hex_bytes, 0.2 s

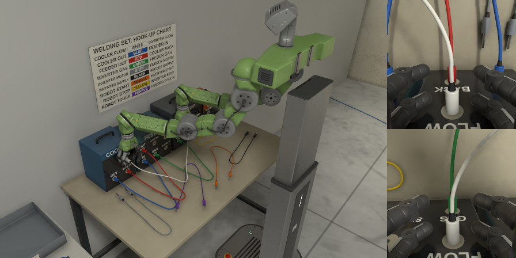R -56 1087 1701, 0 100 0, -67 0 -74, 47, tips 18 -31 146, 18 32 146, -18 31 147, -18 -31 147. L -317 1088 1411, 0 100 0, -70 0 -72, 47, tips 19 31 146, 18 -32 147, -18 -31 147, -18 31 146. Base. Camera 1227, 0 53 85, 100 -1 0

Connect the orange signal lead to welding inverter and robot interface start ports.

800800800800800800A538008008008007EF7F98007F27FB800800800800800800800800800A5C80080080080080D7FD8008008008007F07FB800800800
